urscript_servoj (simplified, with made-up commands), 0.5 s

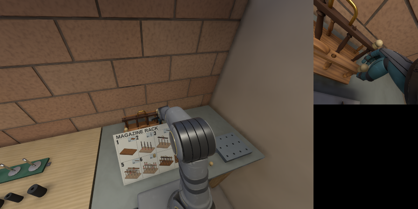R joints -23 12 -28 116 -5 17 16, 515 -33 159, 0 0 -100, 97 -25 0, 29, tips 13 18 105, 21 60 106, 5 60 105. Torso joints 574. Base. Camera 23 135 719, 76 -22 -61, -28 -96 0
servoj([-0.3998, 0.2041, -0.4884, 2.0301, -0.0885, 0.2983, 0.2795])
rq_move(163)
set_thumb([0.013, 0.018, 0.105])
set_index([0.021, 0.060, 0.106])
set_middle([0.005, 0.060, 0.105])
set_torso([0.574])
set_base([0.000, 0.000, 0.0000])

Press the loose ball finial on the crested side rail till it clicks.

servoj([-0.4181, 0.1483, -0.5032, 1.9999, -0.1220, 0.3798, 0.2939])
rq_move(196)
set_thumb([0.013, 0.024, 0.104])
set_index([0.020, 0.055, 0.106])
set_middle([0.006, 0.054, 0.105])
